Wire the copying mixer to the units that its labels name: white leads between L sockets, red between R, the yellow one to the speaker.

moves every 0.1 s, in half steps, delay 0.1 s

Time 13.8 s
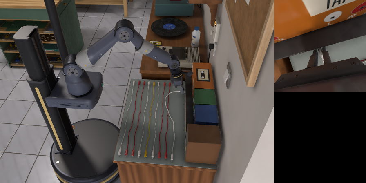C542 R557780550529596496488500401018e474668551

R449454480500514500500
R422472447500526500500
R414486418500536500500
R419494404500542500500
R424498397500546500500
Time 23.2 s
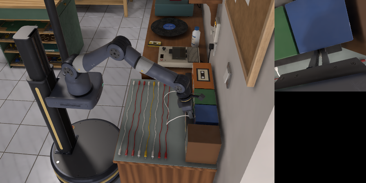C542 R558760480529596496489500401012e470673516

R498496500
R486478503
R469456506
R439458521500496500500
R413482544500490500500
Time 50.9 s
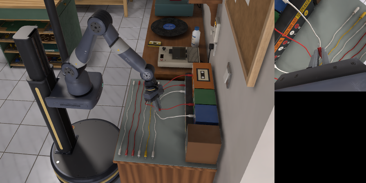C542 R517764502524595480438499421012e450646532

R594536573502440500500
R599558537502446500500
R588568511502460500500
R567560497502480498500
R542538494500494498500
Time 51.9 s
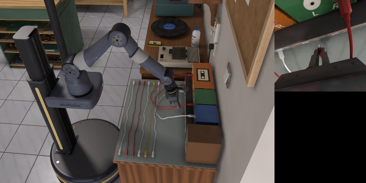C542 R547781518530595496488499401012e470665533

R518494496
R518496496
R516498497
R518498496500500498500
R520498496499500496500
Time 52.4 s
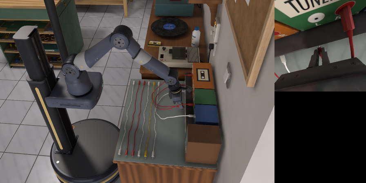C542 R551780517528596496489500401012e473668533

R522498496
R524498495499500494500
R524498495
hold
R516498497
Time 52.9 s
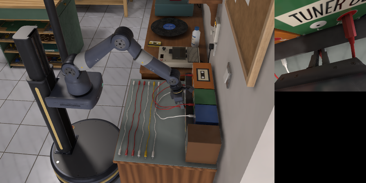C542 R553780517528596497489500401012e474670533

R506498499499500496500
R498498498500500498500
R496498499
hold
hold
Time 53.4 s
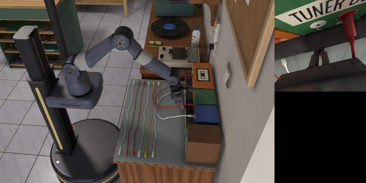C542 R553780517529596496489500401012e474669533

R496498499500502500510
R496498499500502500506
R498496500500500500500
hold
R494486501
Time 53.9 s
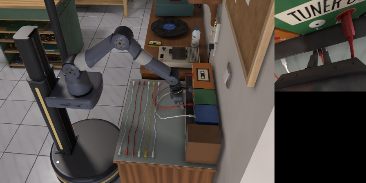C542 R553780516528596496488500401018e473669533

R484466501
R462458514500486500500
R432468538500462500500
R417482562500444500500
R418492576502436500500
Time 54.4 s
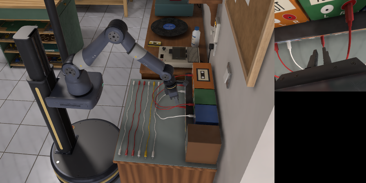C542 R542773522529596501507499400018e467660534

R425496583502430500500
R433498583500430500500
R438500588500428500500
R447500590502428500500
R460498596502428500500
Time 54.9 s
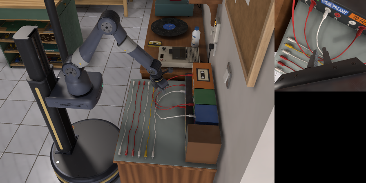C542 R523772547521596521570500429018e458651542

R474498603502428500500
R491504606502432500500
R506510607502438500500
R509520592502450500500
R506532560502470500500
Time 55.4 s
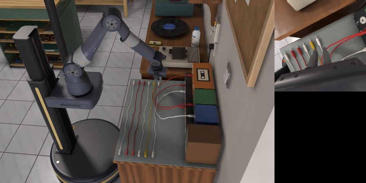C542 R521774573507595529597500478018e461653551

R504528528500488500500
R500514510
R498500500502500500500
R498498498
hold
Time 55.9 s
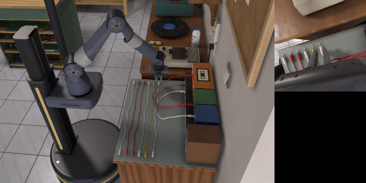C542 R522779579504595531599500487018e466658556

R498516498
R498544498
R498552498
R500534500
R500514500500498500482
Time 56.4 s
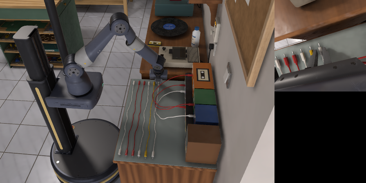C542 R522788579503595531599501487018e470663556

hold
R498498498
hold
R499488496500506500500
R499468494500514500500
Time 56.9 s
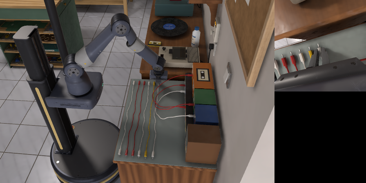C542 R522788579503595531599501487012e471664556

R503452493500528500500
R507446493500548500500
R516446497500564500500
R523454501500570500500
R532468506498572500500
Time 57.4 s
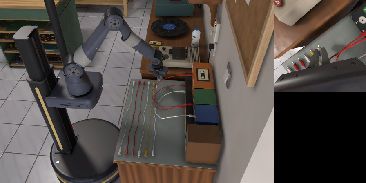C542 R525774578517595525582501443012e461654557

R540482508500572500500
R547494511500570498500
R547502509500570498500
R548508506500572500500
R551512502500574500500
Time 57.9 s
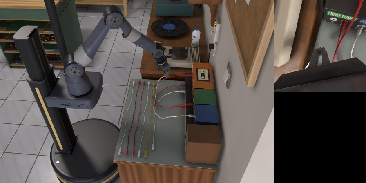C542 R538773580529595508529500404012e463657563

R556518495500566500500
R565524491502554498500
R561526479502538498500
R542524467
R520514467500504500500
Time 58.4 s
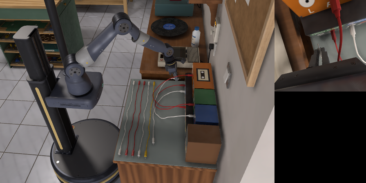C542 R553779577530595496488500401012e471667566

R507506482
R499500496
hold
hold
hold
R505496497
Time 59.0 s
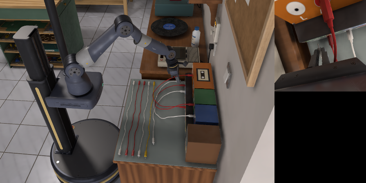C542 R554781574530595496488499401012e474670564

R513494495500500502500
R518494496
R516498497
R516500497
R518498496501500496500
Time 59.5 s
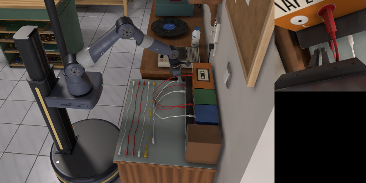C542 R558781574528596496488499401012e476672564

R520496496
R520496496499500496500
R522496496
R522496498501500494500
hold
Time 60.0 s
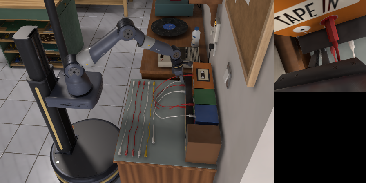C542 R561781573529596495487499401012e477675564

R514496497
R506496499501500496500
R496496501500500500500
R494496499
hold
hold
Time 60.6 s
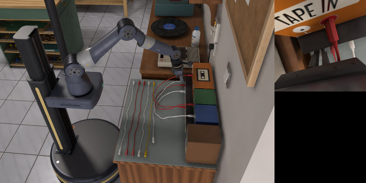C542 R561781573529596496487499401012e477674564

R496496499500500500510
R496496499500500500506
hold
hold
R496494501
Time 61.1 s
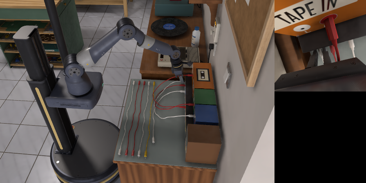C542 R561780573529596496487499401018e477674564

R491474506
R482448514
R473420520
R464406515
R455418470500512500500
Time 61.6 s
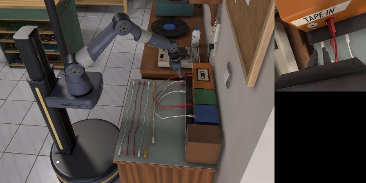C542 R556768577529596496487499401018e472667564

R447444419500524500500
R445472389502534500500
R447492380500538500500
R450504377500540500500
R449504378500544500500
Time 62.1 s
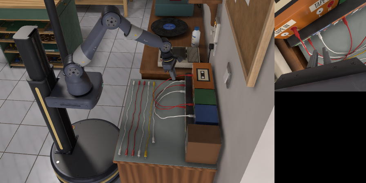C542 R543758553527595488462500408018e460652555

R448504376498548500500
R449504378498548500500
R450504377500548500500
R449504378500548500500
R449504380498548500500
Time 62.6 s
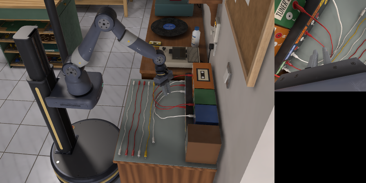C542 R529760520520596478426500433018e455648543

R449504378498550500500
R449504378498548500500
R451504379498546500500
R451510381498544500500
R452520383498542500500
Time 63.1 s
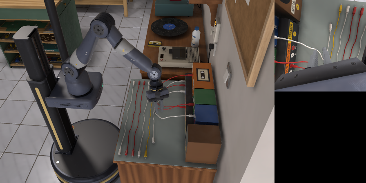C542 R516761487508595471404500472018e452649530

R458542396498538500500
R467566411498534500500
R480570443500522500500
R490558471500512500500
R496532491498506498500
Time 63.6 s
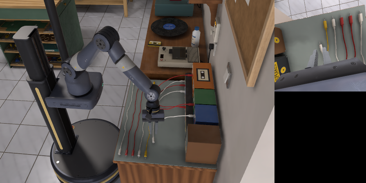C542 R507775465499595470400499501018e457658515

R498512498
hold
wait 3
R500498502
hold
hold
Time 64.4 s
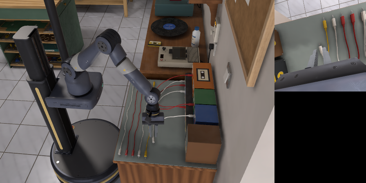C542 R507778464499595469400500503018e459661513

R498498500
hold
R498504500
R498530500500498500500
R500554500
R500546500
R500522500500500500482
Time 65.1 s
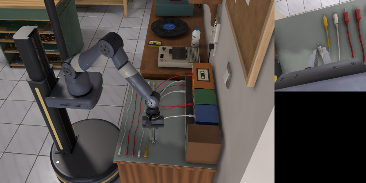C542 R507787464499595469400499502018e462666511

R498506500
hold
hold
R498496502500498500500
R502472510500492500500
R508442521500482500500
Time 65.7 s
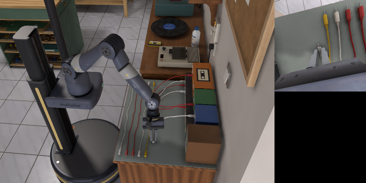C542 R507787465499595469400499501012e462665512

R522418547500462500500
R537412572500442500500
R549426592502430500500
R559448600502424500500
R566460605500420500500
